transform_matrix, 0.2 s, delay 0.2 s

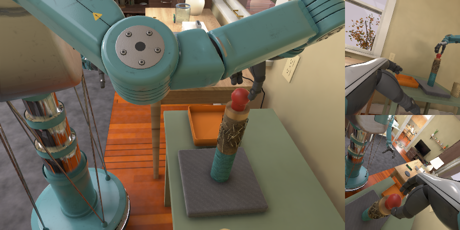R 439 -427 367, 0 0 -100, 15 99 0, 50, tips 15 15 125, 21 79 125, 4 80 125. L 273 66 156, 5 -93 -36, -93 9 -36, 96, tips 15 12 123, 21 -106 124, 4 -106 125. Base. Camera 57 -758 674, 39 66 -64, 88 -48 4
right matrix: -0.988 0.152 0.003 0.439 0.152 0.988 0.002 -0.427 -0.002 0.002 -1.000 0.367; gripper: 0.050; thumb: 0.015 0.015 0.125; index: 0.021 0.079 0.125; middle: 0.004 0.080 0.125
left matrix: -0.368 -0.928 0.048 0.273 -0.355 0.093 -0.930 0.066 0.859 -0.360 -0.364 0.156; gripper: 0.096; thumb: 0.015 0.012 0.123; index: 0.021 -0.106 0.124; middle: 0.004 -0.106 0.125
base: 0.000 0.000 0.000

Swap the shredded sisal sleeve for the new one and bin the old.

right matrix: -0.992 -0.128 0.002 0.439 -0.128 0.992 -0.002 -0.427 -0.002 -0.002 -1.000 0.348; gripper: 0.053; thumb: 0.015 0.013 0.125; index: 0.021 0.081 0.125; middle: 0.004 0.081 0.125
